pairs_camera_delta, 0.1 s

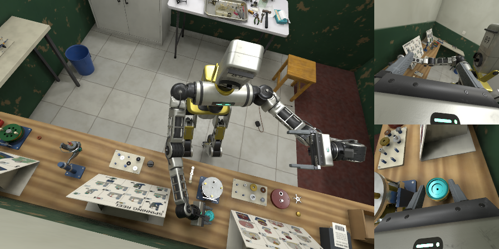R 119 488 1021, 65 42 63, -14 88 -45, 58. L 380 87 692, -100 -5 8, 7 -96 27, 110. Base. Camera 1161, 11 -44 -89

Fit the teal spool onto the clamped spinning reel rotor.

R: position x=+0 y=-1 z=-1 grip=-6 | base forward=+0 left=+0 turn_left=+0.0
